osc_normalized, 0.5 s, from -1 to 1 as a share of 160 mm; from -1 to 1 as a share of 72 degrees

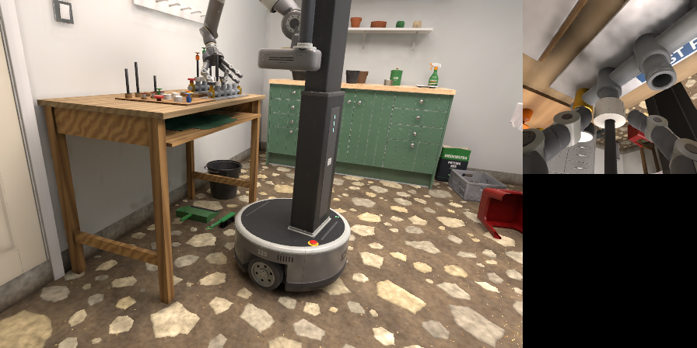R 489 22 932, -42 26 -87, -59 -81 4, 42, tips 0 -34 176, 30 122 159, 0 32 178, -30 123 159. Base. Camera -606 1357 999, 48 -81 -32, -85 -52 5

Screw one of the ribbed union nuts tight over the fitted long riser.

[0.006, 0.006, -0.001, 0.001, 0.000, 0.147, 0.44, 0.000, 0.000, 0.000, 0.000, 0.000, 0.000, 0.000, 0.000, 0.000, 0.000, 0.002, -0.008, 0.000, 0.000, 0.000]
